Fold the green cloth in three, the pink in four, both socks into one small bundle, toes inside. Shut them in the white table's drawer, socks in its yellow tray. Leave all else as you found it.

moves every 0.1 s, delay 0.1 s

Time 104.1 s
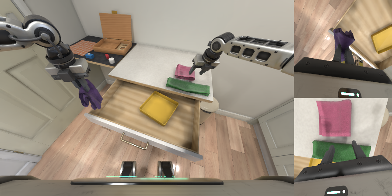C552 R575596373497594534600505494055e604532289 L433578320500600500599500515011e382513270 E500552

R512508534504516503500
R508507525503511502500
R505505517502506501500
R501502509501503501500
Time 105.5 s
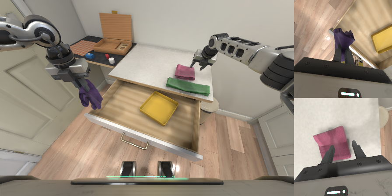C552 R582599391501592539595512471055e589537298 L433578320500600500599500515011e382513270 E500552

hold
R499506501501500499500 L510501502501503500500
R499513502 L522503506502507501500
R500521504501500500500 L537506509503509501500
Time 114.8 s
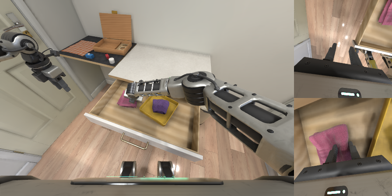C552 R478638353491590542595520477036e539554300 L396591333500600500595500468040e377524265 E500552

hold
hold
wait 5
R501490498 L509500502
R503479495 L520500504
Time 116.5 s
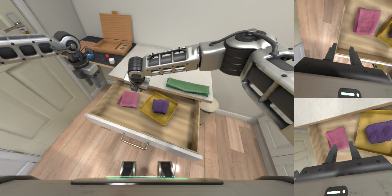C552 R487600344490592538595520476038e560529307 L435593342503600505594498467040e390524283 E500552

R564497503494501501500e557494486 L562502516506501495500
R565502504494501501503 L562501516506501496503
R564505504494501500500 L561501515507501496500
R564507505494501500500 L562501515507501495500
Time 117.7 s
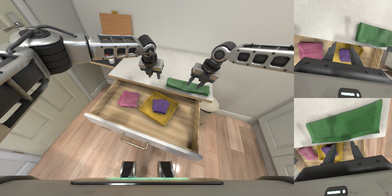C552 R568600348487598515593517469045e612527281 L514594362523592531592490462043e442530307 E500552

R546504503495501501500 L539512517507501496500
R538503503495501501500 L531511515507501496500
R528502502496500500500 L522509512505500497500
R519501502498500500500 L514507509503500498500
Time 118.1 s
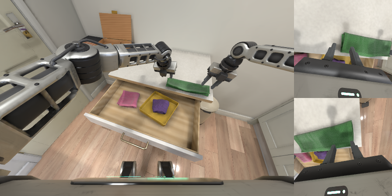C552 R588601350485599507593517467045e614530278 L532599369529587538591487460043e460537305 E500552

R509500501499500500500 L507504505502500499500
R503500500
hold
hold
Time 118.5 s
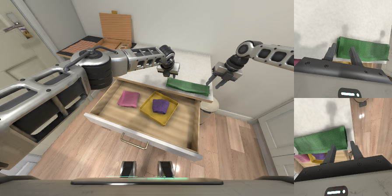C552 R593602350485599505593516467045e614530278 L536601371531586541591487460043e465539303 E500552

R500506501 L500505501
R500512501e497500504 L500512501
R500519502e496505504 L501519502
R500521503e495507505 L501521503
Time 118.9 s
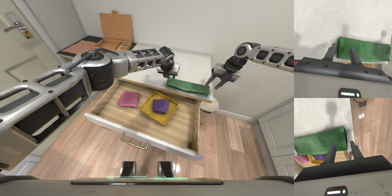C552 R593604350485599505593516467045e614531279 L536604371531586541590487460043e466541302 E500552

R499521502 L502520502
R499516501 L501516502
R500511500 L500511501
R500507501500500500485 L501507500500500500487
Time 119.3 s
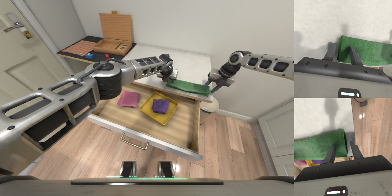C552 R593613351485599505593516467045e612534281 L537612373531586541591487460043e472546299 E500552

R497504502 L503504499
R494502502500500499472 L506503498501500499483
R492503502 L508503497
R492504502499500500492 L506504498502500499492
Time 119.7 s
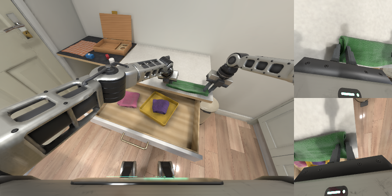C552 R592614352485599506593516467016e611535282 L539613372532585542590486459015e474547298 E500552

R493503502500500500492 L507504497501500500492
R496504501 L504504498500500500495
L503505498499500500495
hold
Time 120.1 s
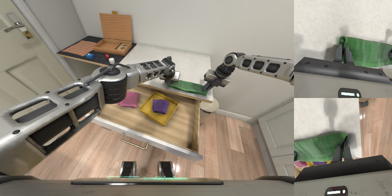C552 R589614353486599506593515467008e610535283 L541613372533584544590486459007e475548298 E500552

hold
R499495499 L500495498
R497484497 L498485496
R493472493 L491473494
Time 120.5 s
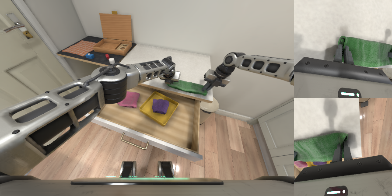C552 R589613353486599506593515467008e610535283 L541612371533584543590486459007e474547298 E500552

R486466489 L482466490498500501500
R475473486 L471473487496500502500
R466484484e504489497 L464484484494500502500
R461493483 L459494483493500502500
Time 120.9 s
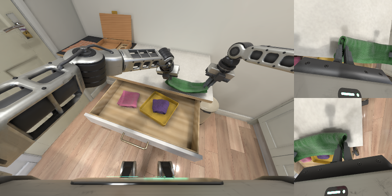C552 R583602348486599506593515467007e614529279 L534601367531586541590486460007e459538305 E500552

R459498482 L457498483493500502500
R458501482 L457501482493500503500
R458500483 L457501482493500503500
R458500483 L456502482493500503500
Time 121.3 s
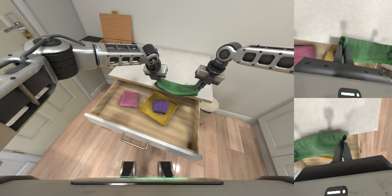C552 R566600341486599506593515467007e613528280 L516599360529590533591485461007e440533306 E500552

R458501483 L456502483493500502500
R459501482 L457501483493501502500
R459500482 L458501483493500503500
R459500483e482493517 L458501482493500503500e468493489
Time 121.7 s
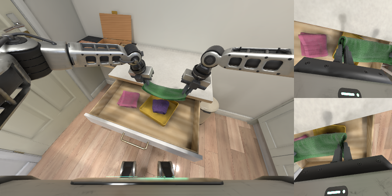C552 R548600333486599506593515467007e609528284 L498600352526594524591484462007e423532303 E500552

R459501483e478492519 L457501482493500503500
R459500483 L457501483493500503500
R459500483 L457500483493500503500
R459501483 L457501482493500502500
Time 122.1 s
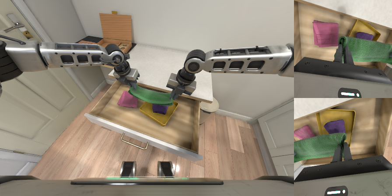C552 R530601326486599506593515467007e600527292 L479601345522596514592484464007e409530298 E500552

R458500483 L457501483493500502500
R458500482e469499516 L458501483493500503500
R459501482e466499516 L458501482494500503500
R460504483e467504514 L458504482494500503500
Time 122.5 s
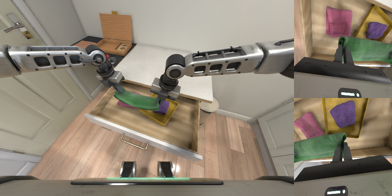C552 R512600318486599506593515467007e588527299 L461600337519598505592484466007e397529290 E500552

R462509484e466506513 L460509483494500502500
R469522485 L468522485
R478532488 L477532488498500501500
R488540491 L487540492
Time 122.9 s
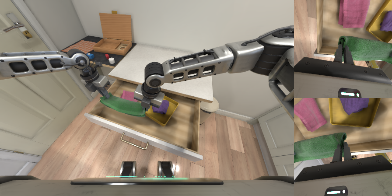C552 R497605311486599506593515467007e573529305 L445605330517599498593483467007e388530281 E500552

R496543495500500501500 L494543495
R499545497e493525498 L498545497e507517505
R501544498e492524497 L499544498e509516507
R501540499e493523496 L500540500e510516507
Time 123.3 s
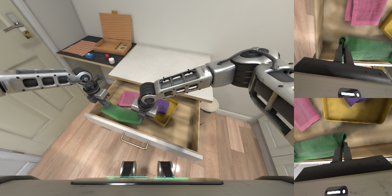C552 R493623308485599505593516466007e568540305 L441623327516599496593484467007e389537281 E500552

R501536500e494521496 L500535500
R501527500 L500526500
R501519500500500500529 L500518500501500500529
L500509500
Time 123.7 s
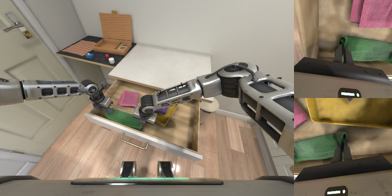C552 R493637308485599505593516467007e565549303 L441638327516599496593484467007e393544283 E500552

L500502500
R500498500 L500498500
R500497500 L500497500
L500498500
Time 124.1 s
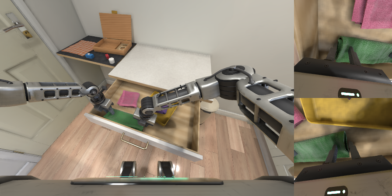C552 R493639308485599505593516467036e565550303 L441640327516599497593484467036e393545283 E500552

hold
hold
R501491500 L499492500
R503480499 L498484501
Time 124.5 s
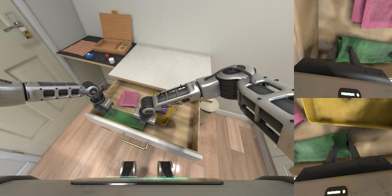C552 R493639308485599505593516467036e565550303 L441639327516599497593484467036e393544283 E500552

R505465499 L496473501
R507455497e514470504 L494463502
R509445496500498499500e517464503 L493454502
R511442493500495499500e517462501 L491449502500501501500
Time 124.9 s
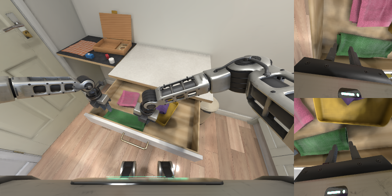C552 R495626307485599505593516466036e569542304 L439628327516599497593484467036e389539281 E500552

R517447484500489498500e520464498 L486449501500500503500
R524455472500483496500e522467495 L480451501500500504500e493487493
R531469460500480495500e523475492 L470458499500500504500e487481482
R534482453499480495500 L461467498501500504500
